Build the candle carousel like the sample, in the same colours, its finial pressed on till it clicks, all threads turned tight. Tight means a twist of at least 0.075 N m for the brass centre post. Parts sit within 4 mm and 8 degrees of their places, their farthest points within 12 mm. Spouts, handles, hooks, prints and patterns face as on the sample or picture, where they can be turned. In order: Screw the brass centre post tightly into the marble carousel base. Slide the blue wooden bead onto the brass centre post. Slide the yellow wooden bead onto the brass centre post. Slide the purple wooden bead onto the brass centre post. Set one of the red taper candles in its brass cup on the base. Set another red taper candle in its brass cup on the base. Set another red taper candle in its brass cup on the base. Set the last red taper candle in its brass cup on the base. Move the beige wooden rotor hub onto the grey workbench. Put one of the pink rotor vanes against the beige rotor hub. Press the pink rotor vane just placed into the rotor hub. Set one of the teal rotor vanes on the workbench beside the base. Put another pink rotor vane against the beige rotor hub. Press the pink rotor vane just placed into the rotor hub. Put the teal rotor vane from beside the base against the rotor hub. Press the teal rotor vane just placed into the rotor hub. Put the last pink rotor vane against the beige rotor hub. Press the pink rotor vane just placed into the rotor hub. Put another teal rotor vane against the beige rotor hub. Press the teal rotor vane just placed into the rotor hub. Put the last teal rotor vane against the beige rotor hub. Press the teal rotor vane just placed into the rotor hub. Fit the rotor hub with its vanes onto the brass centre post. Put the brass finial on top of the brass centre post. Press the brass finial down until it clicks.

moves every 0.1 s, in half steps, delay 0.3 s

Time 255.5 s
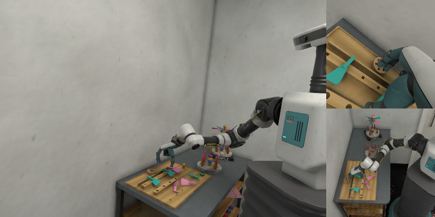C506 R514604504500600501414500551070t515504624i524589626m507589625r490540566l479539560e612564518

R468508514500462500500
R472508516500462500500
R473508517501462502500
R475510521501460502500
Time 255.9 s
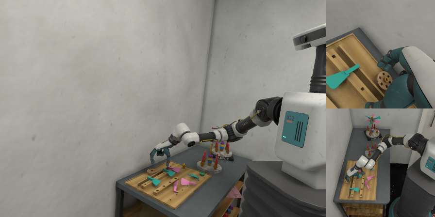C506 R507605507500600500403500525070t515504624i524589626m507589625r490540566l479539560e610557522

R478512521500462500500
R481512522500462500500
R484512523500462500500
R486514526500460500500
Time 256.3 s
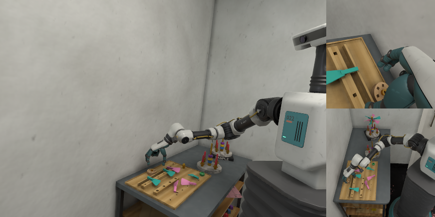C506 R501608511500600500400500497070t515504624i524589626m507589625r490540566l479539560e606554523

R490514528500460500500
R493514526501462502500
R496514527501462502500
R499516527502460499500
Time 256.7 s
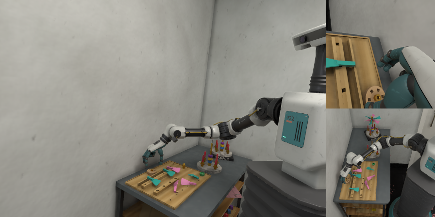C506 R498612517500600499405500469070t515504624i524589626m507589625r490540566l479539560e601554522

R500514526502460499500
R503514522500464500500
R503510519501470502500
R504506514503480501500
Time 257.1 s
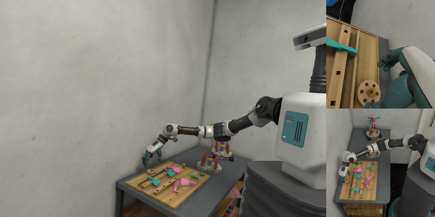C506 R497616523500600500417500444070t515504624i524589626m507589625r490540566l479539560e593556518

R504502507502488499500
R504498502500494500500
R504496499
hold
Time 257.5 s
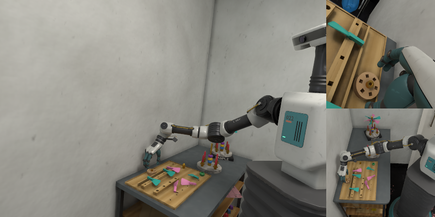C506 R497618527500600500429500430070t515504624i524589626m507589625r490540566l479539560e584556513

hold
hold
hold
R503494498
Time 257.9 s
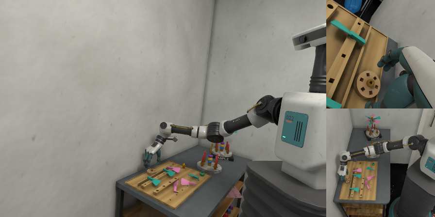C506 R497618527500600500430500428070t515504624i524589626m507589625r490540566l479539560e582556512

R506494498
hold
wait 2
R500506493500498500500
R498520489
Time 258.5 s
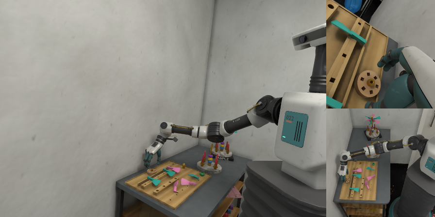C506 R498618528500600500430500428070t515504624i524589626m507589625r490540566l479539560e583556513

R497534488500498500500
R499538491t500501500
R502530492t500506500i500498500m500497500r500500499l500500499
R504518495t500502500m500498500r500500501l501500500
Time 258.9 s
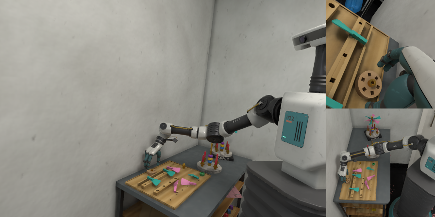C506 R497621527500600499431499428070t515504624i524589626m507589625r490540566l479539560e581557511

R505508497t500505500m500498500r500500499l500500499
Rt500499500i500499500r500500501l501500500
hold
R502494496t500505500i500495500m500495500
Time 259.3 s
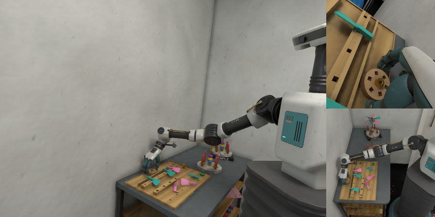C506 R497628526500600499431500427065t515508624i524588625m507587625r490540566l479539559e578558507

Rt500505500
Ri500495500m500495500
Rt500504500i500495500m500495500
Rt500504500i500495500m500495500
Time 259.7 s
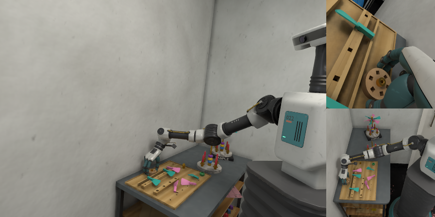C506 R497628526500600500431500427060t515510624i524585625m507585625r490540566l479539559e577559506

Rt500499500i500499500m499500500
Rt500504500i500499500m500499500r500500499
Rt500509499i500498499m500497499r500500497l500501498
Rt500512499i500496500m500495499l500500497
Rr500500497
Rt501511499i499494500m500493499r500500497l501500497
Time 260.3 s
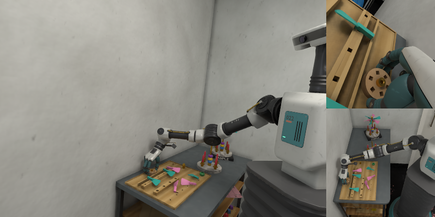C506 R497628526500600500431500427054t515512624i524581626m506581625r490540566l479539559e577559506

Rr500500497
Ri499494499r500500497l501501498
Rm500494499r500500497l500500498
R503492498
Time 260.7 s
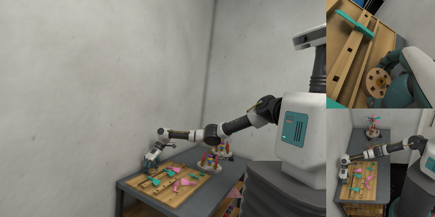C506 R497628526500600499431500427052t515513624i524580626m506581625r490540562l479539556e577559506

R503488498t500512499r500501497l500500498
R503480491502504499500
R505472478502508499500
R509466463501516502500r499501499l500501499
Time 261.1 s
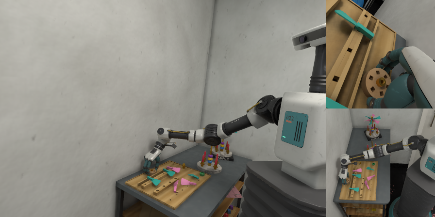C506 R497628526500600500431500427052t515513624i524580625m506580625r491540559l479539553e577558506

R513462451499522503500
R522464438500526500500
R530466428500530500500r500501499l500501499
R540472422498534501500
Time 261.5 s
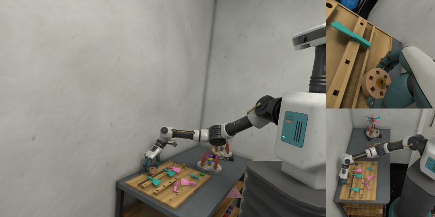C506 R497623521500600501425500433052t515513624i524580625m506580625r490541557l479540552e586560511

R551480421497536499500
R559488421497536499500
R567492420497538499500
R574496423498540501500
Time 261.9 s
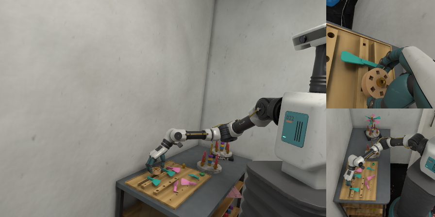C506 R504617507500600501413500452052t515513624i524580625m506580625r490542556l478541551e602557520

R577500428500540500500
R581506433500540500500
R582508439500540500500
R587510446500540500500
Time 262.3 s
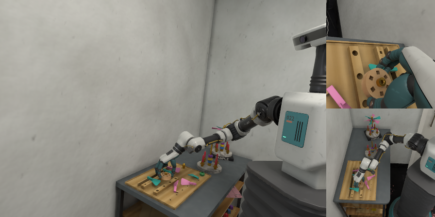C506 R519616491500600500403500477052t515513624i524580625m506580625r490542556l478541551e615554524

R585512454500538500500
R586516460500538500500
R589522468499538498500
R588524478501536497500
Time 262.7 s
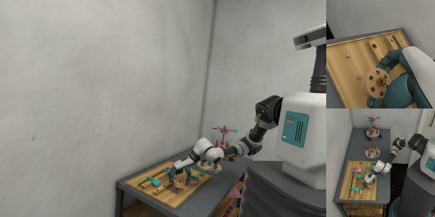C506 R537618479499600500400499506052t515513624i524580625m506580625r490542556l478541551e633570512

R579528489502532499500
R563530497500526500500
R540528503500516500500
R521526503501510497500
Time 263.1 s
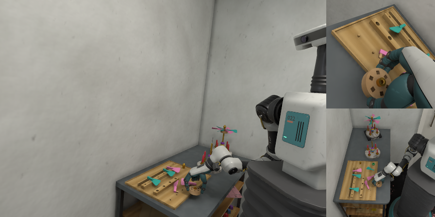C506 R556623474500600500406500533052t515513624i524580625m506580625r490542556l478541551e655581484

R507518500
R501512497
hold
hold
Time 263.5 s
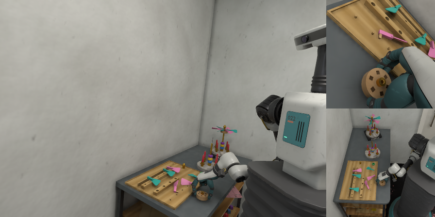C506 R564629475500600500410500544052t515513624i524580625m506580625r490542556l478541551e665579475

hold
hold
hold
R494500499
hold
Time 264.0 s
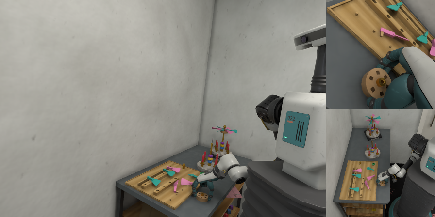C506 R564630474500600500410500543052t515513624i524580625m506580625r490542556l478541551e666579474

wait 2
Rt500506500i500497500m500497500
Rt500501500i500499500m500499500
Rt500498500i500502500m500502500
R498498497t500496500i500504500m500504500
Rt500494500i500507500m500507500r500499502l500499501
Rr500499504l500499503
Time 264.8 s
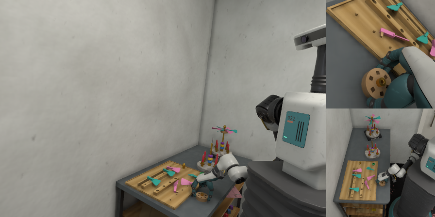C506 R564630475500600500410500543054t515512625i524580625m506581625r490542556l478541551e665579474

Rt500497500l501498506
Rm500501500r500499506
Rl500500503
R499496498r500500504l500500503
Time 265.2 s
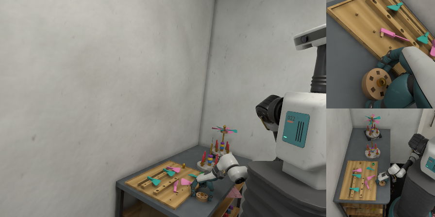C506 R563631474500600500410500543066t515506625i524587625m506587625r490541559l478540553e665579474

R499492498r500500502l500500502
R499484498t500501500r500500502
R498474497l500500501
R498466497r500500501
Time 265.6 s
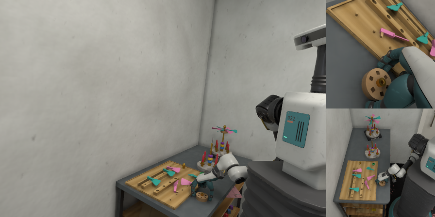C506 R563630475500600500410500543067t515506625i524587625m506587625r490540564l478539558e665579474

R499464498
R501470497500500500500
R499480496
R498490497
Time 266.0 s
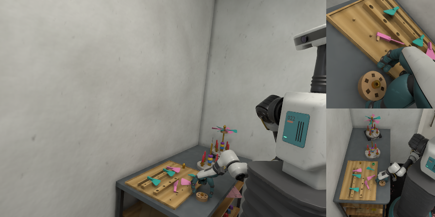C506 R563625475500600500410500543066t515506624i524587625m506587625r490540566l478539559e665579475

hold
hold
hold
Rt500499500i500501500
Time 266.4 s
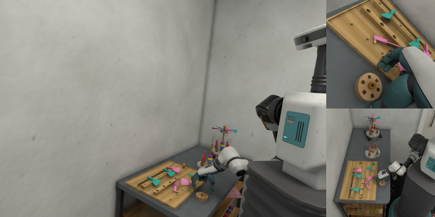C506 R563622475500600500410500543066t515506624i524587625m506587625r490540566l478539559e665579476

Rt500496501i498505501m499490498
Rt500490500i495512500m498469483
Rt500485499i493515499m499461464
Rt500486498i493513498m501468454
hold
Rm501496484
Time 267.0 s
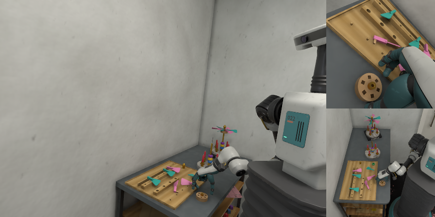C506 R563622475500600500410500543066t515500625i521596626m505566616r490540566l478539559e665579476

Rm500500495
Rm500500498
R497496499500502500500t500510501i500489501
R495492503500506500500t500511501i500488501
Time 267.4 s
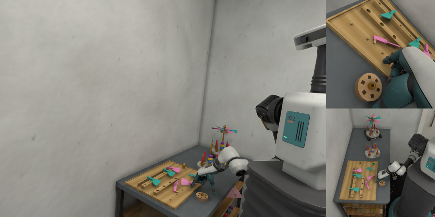C506 R563622475500600500410500543071t515488623i515604624m506544576r490540566l478539559e665579476

R489488512500512500500t500513501i500488500
R482484524500520500500t500510496i500489490
R475480535500526500500t500511490i500488484
R468480547502532499500t501513483i501489484
R465482552502536499500i502490491
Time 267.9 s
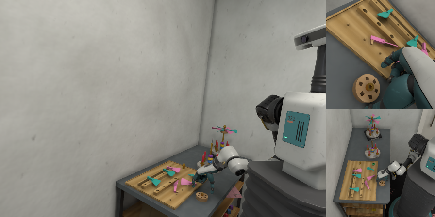C506 R563621476500600500412500547054t515499624i515592625m506543574r490540566l478539559e663579478

R463482553502538499500t501511491i502489497
R463484553500540500500t501511496i501490499
R465488552500540500500t501510499i500494500
R463490553502538499500t500502500i500497500
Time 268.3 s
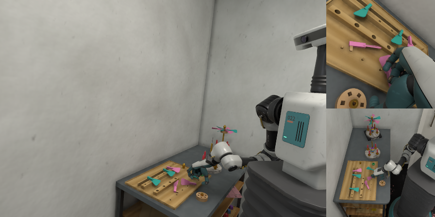C506 R557617486500600500425500566031t516514610i516577608m506543574r490540566l478539559e652578492

R463492553502538499500t500499500
R463492553500538500500t500499500
R464492555500538500500t500503500
R464494555502538499500t500500499i500499499
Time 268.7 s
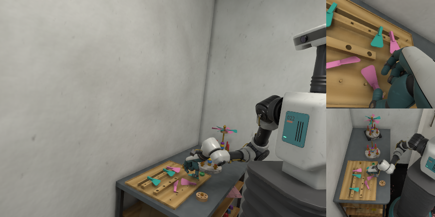C506 R549615498500600500446500584016t517525607i517568608m506543574r490540566l478539559e638574505

R463496553502538499500t500503499i501496499m500500498r500500499l501500499
R463496553500538500500t500501500i500499500m500501500r500500501l501500500
R463496553500538500500t500503499i500497499m500500499r500500499
R464498555502538499500t500501500i499502500m500500501r500500501l500500501
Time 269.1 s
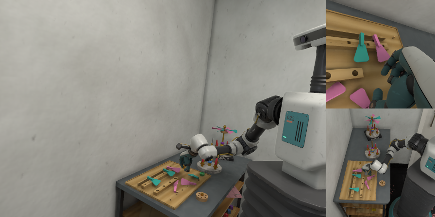C506 R542614510500600500472500596015t517525607i517567608m506543574r490540566l478539559e625570512

R464502555502538499500
R464504555501538502500i500502501
R464504555501538502500
R466506551502536499500
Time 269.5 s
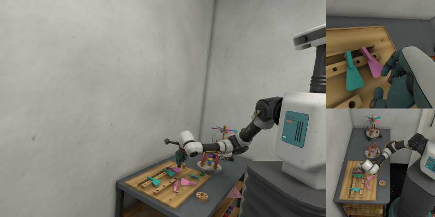C506 R534614522500600499500501600012t517527606i518565607m506543573r490540565l479539559e613571511

R471508543502532499500
R479508530501524502500
R487504520501516502500
R495502510500510500500
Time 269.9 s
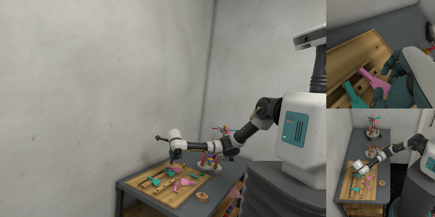C506 R526615534500600499528500596013t517527606i518567608m506543574r490540566l479539560e600573506

R499500503
hold
hold
hold
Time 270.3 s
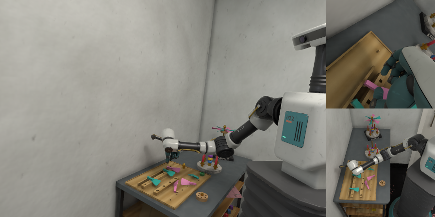C506 R523617539500600499540501592013t517527606i518567608m506543574r490540566l479539560e593573502

hold
R502496499
R503494501
hold
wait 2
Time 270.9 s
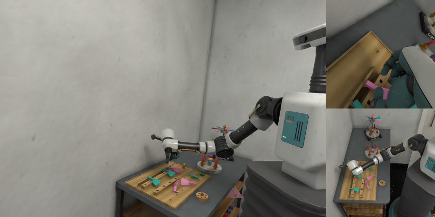C506 R523618539500600499541501591013t517527606i518567608m506543574r490540566l479539560e593573502

R502508496
R502522496503500501500
R503534498
R502538499t501502500
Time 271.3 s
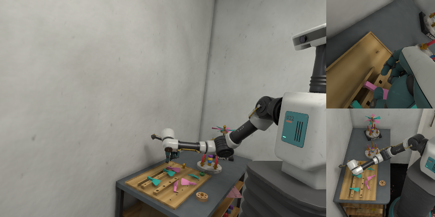C506 R523617539500600499541500591013t517527606i518567608m506543574r490540566l479539560e593573503

R501532497i500497499m500500499r500500499l500500499
R501520497t500503501i500497500m500500501r499500500l500499500
Rt500501500i500497499m500500499r500500499l500500499
Rt500501500i500499500m500500501r500500501l500500501
